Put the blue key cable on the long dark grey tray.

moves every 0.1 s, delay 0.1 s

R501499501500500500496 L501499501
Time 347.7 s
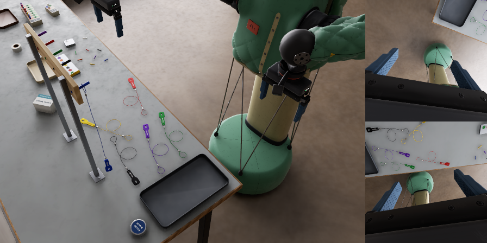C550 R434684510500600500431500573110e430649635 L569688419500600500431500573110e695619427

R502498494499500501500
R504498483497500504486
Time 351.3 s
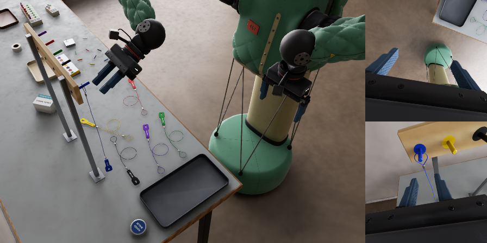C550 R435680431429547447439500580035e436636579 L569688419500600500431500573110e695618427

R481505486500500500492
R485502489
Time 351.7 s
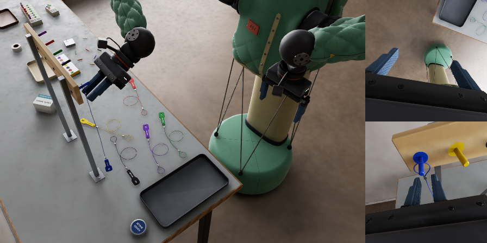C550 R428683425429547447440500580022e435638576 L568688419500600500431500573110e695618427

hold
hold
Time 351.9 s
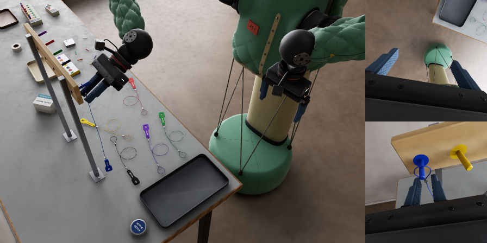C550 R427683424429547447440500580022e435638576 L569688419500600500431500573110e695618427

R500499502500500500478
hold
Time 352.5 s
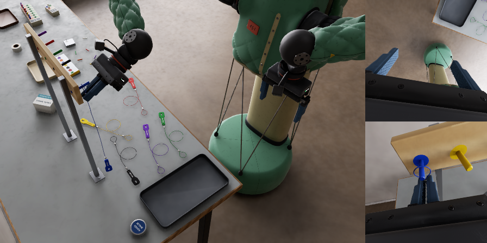C550 R427683424429547447440500580005e435638576 L569688419500600500431500573110e695618427

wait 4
R501498502
hold
hold
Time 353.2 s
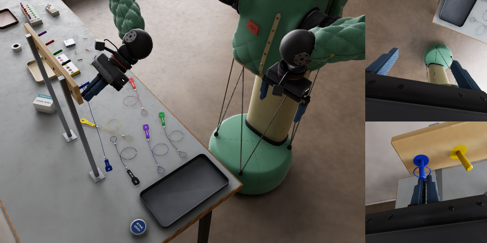C550 R428683424429547447440499580005e435638576 L569688419500600500431500573110e695618427

R501495502 L502498501
R503492503500499500500 L503498499
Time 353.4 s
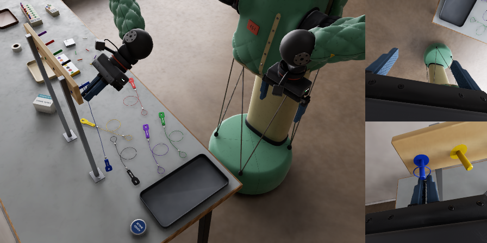C550 R428682424429547447440499580005e435638576 L569688419500600500431500573110e695619427

R505491505 L504498498
R507493508 L505498497
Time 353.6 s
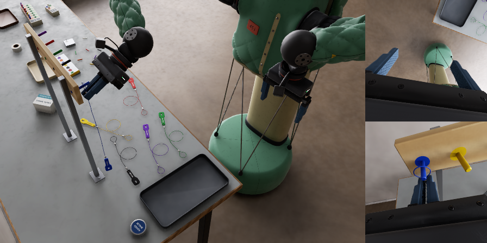C550 R429681425430547446439499579005e436637577 L570688418500600500431500573110e696619427

R510494510 L507498495
R513495511e502497499 L508498493
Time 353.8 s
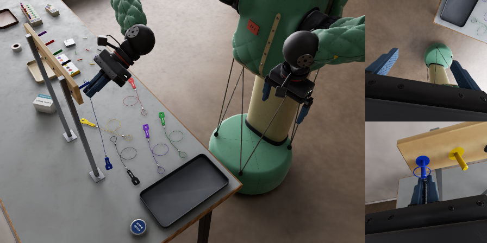C550 R431680427430547446439499579005e436637578 L571688417500600500431500573110e697621427

R517496509e503496497 L509498492
R520496507e504496493 L509499492
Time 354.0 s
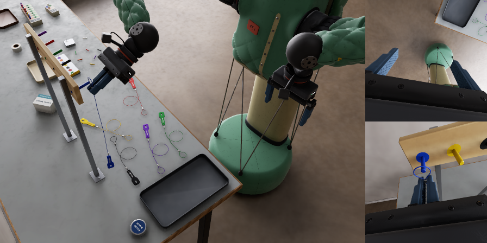C550 R434679428430547446439499579005e436635579 L573688415500600500431500573110e699623426

R525496501 L509499493
R529496495 L509499493
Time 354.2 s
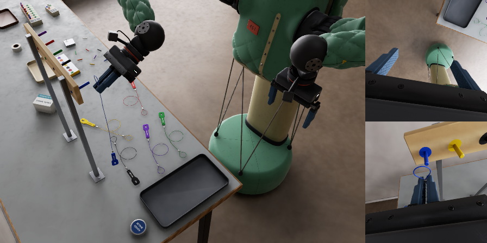C550 R439678429430547446439499579005e437633577 L575688413500600500431500573110e701624426

R536496487 L509498493
R540496481 L508498492
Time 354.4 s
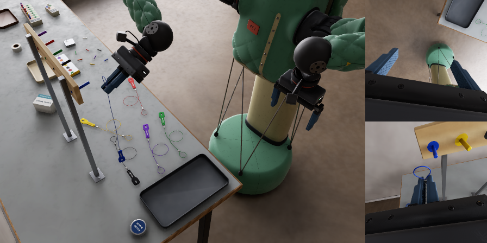C550 R446678426430547446439499579005e440632573 L577688411500600500431500573110e703626426

R544497475 L508498493
R545499471e522496452 L509499493
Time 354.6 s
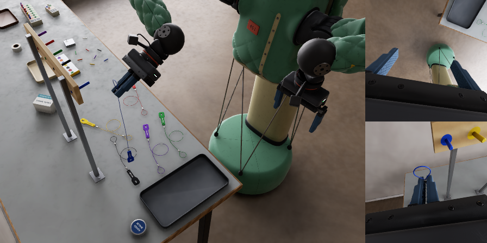C550 R455678421430547446439499579005e443630565 L578688409500600500431500573110e704628426

R543500468e524497450 L509499493
R540500467499500500500e524501451 L508498493
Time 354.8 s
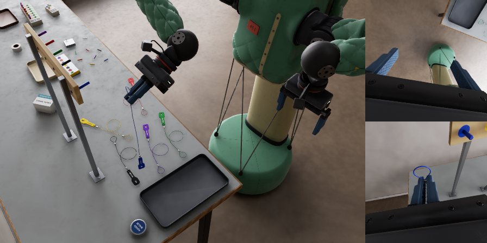C550 R465678413430547446439499579005e449629555 L580688407500600500431500573110e706630425

R537500465e525504451 L508497493
R534501464 L508498493
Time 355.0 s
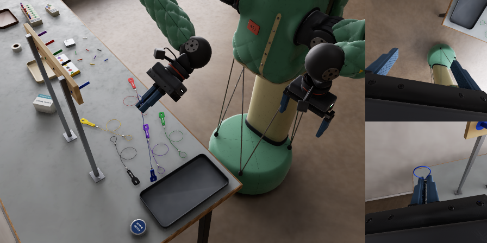C550 R473678406430547446439500579005e454628546 L582688405500600500431500573110e707631425

R531502465 L507498494
R528505467500500500500 L506498495
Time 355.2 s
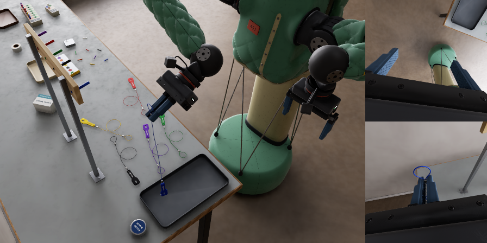C550 R480679398430547446439500579005e459629537 L584688403500600500431500573110e708633425

R521506474 L505498497
R516506480 L505498498
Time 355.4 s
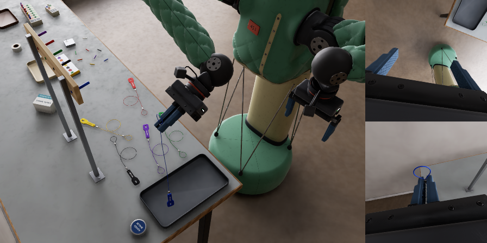C550 R485681391430547447440499580005e464631531 L585688402500600500431500573110e709634425

R511506488499500500500 L504498499
R507506494 L502498500
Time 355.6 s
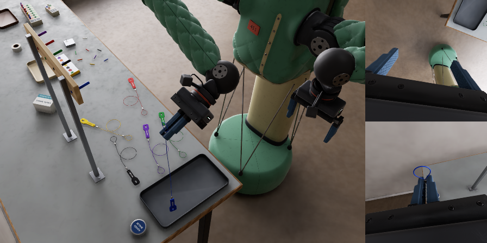C550 R487683388430547447440500580005e466632527 L586688401500600500431500573110e710635425

R503503498
hold
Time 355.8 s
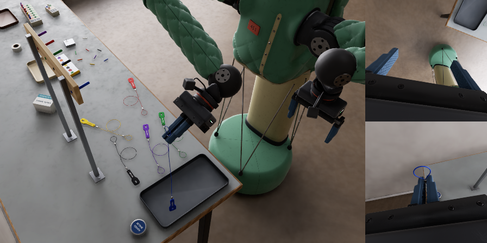C550 R488684387430547447440500580005e467633526 L586688401500600500431500573110e710635425

hold
L501499501
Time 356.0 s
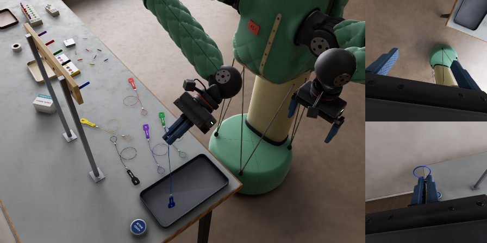C550 R488684387430547446439500580005e467633526 L586688401500600500431500573110e710635425

hold
hold
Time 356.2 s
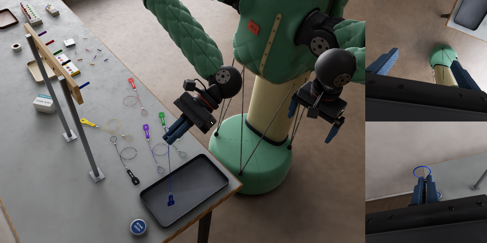C550 R488684387430547446439500580005e467633526 L586688401500600500431500573110e710635425

L500497503
R500498502 L500497504
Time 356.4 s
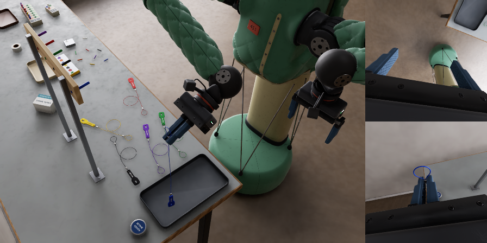C550 R488684387430547446439500580005e467633526 L586688401500600500431500573110e710635425

hold
hold
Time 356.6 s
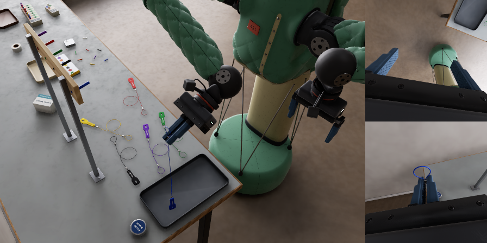C550 R488684387430547446440500580005e467633526 L586688402500600500431500573110e710635425

hold
hold
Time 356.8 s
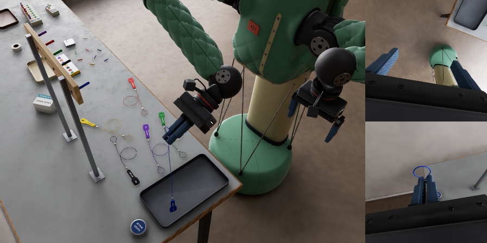C550 R488684387430547446440500580005e467633526 L586688401500600500431500573110e710635425

R501506503
R503512506
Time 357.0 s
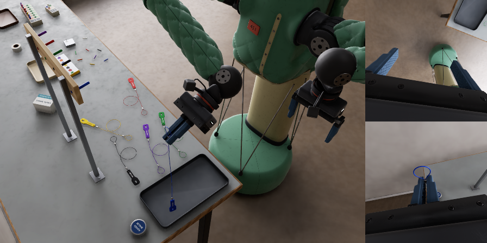C550 R488685387430547446440500580005e467633525 L586688401500600500431500573110e710635425

R504515511 L500498502
R506513516501501499500
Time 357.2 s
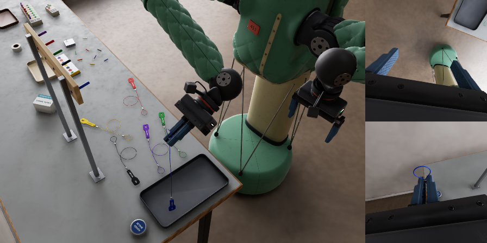C550 R489688388430546446439500580005e466634526 L586688401500600500431500573110e710635425

R510512520
R515512523
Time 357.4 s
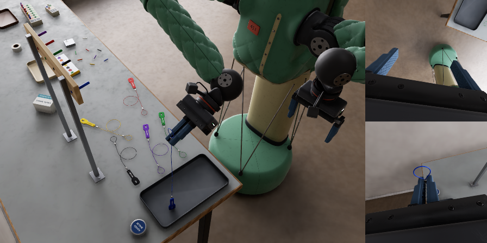C550 R491691392430547447440500580005e465634526 L586688401500600500431500573110e710635425

R521517524
R525522522501500498500
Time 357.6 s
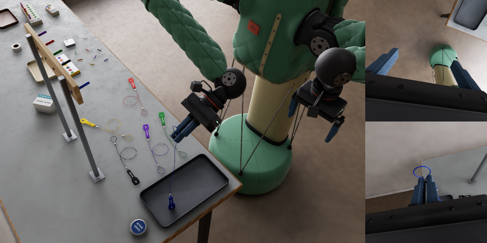C550 R495695397430547447440500580005e464634527 L586688402500600500431500573110e710635425

R529530519503500496500
R529535516504500495500
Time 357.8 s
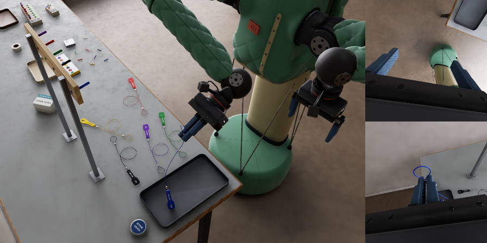C550 R501701401431550448440500580005e465636525 L586688402500600500431500573110e710635425

R528540515505500493500
R527543515507500491500 L500498502
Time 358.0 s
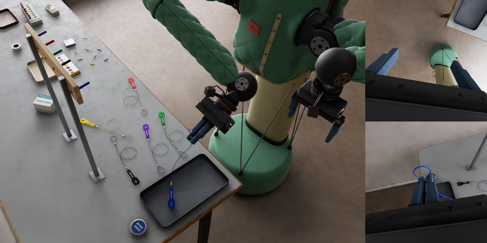C550 R507710404433555450440500580005e465639523 L586688401500600500431500573110e710635425

R519546514508500489500
R511547512509500487500
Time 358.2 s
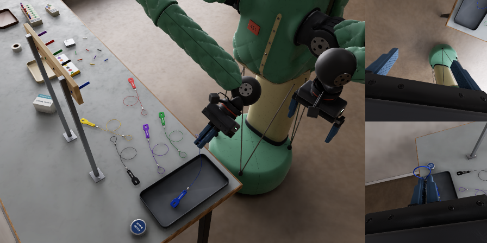C550 R512720406438563453440500580005e464645520 L586688401500600500431500573110e710635425

R502547510510500486500
R495545507510500486500
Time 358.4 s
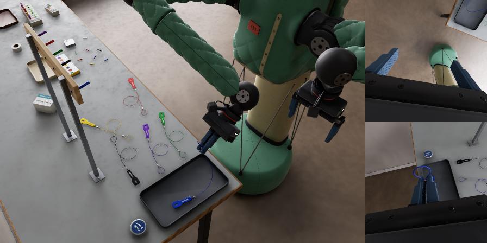C550 R512730408444572458440500580005e460652520 L586687402500600500431500573110e710635425

R488547504510500486500
R482548501510500486500
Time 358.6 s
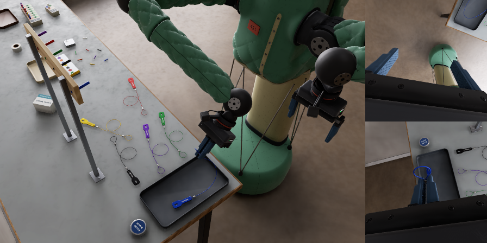C550 R510740409452580464440500580005e456660520 L586687402500600500431500573110e710635425

R478549500510500486500
R476549499510500487500
